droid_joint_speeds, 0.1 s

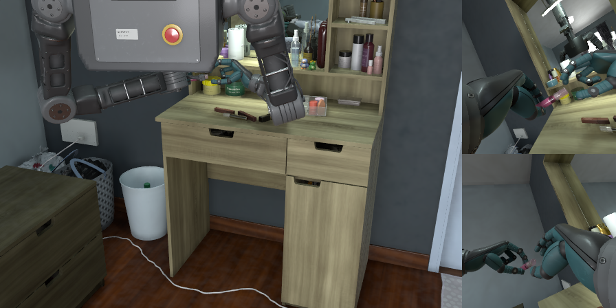R joints 13 15 -11 74 125 -69 -55, 517 -83 934, -16 97 -20, 68 26 69, 34, tips 15 22 125, 24 72 126, 6 71 125, -10 40 66. L joints 15 19 -62 111 125 71 -94, 502 2 923, 71 -7 -70, -70 -18 -69, 10, tips 14 -34 125, 23 -59 125, 5 -59 125, -10 -43 56. Torso joints 378. Base. Camera -1292 -291 1417, 92 7 -40, 8 -100 0

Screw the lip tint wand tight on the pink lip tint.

[0.07, -0.07, 0.03, -0.10, 0.02, -0.16, -0.24, 0.64, 0.000, 0.000, 0.000, 0.000, 0.000, 0.000, 0.000, 0.000, 0.000, 0.000, 0.000, 0.000, -0.01, -0.03, 0.01, 0.01, -0.02, 0.07, -0.01, 1.00, 0.000, 0.000, 0.000, 0.000, 0.000, 0.000, 0.000, 0.000, 0.000, 0.000, 0.000, 0.000, 0.000, 0.000, 0.000, 0.00]
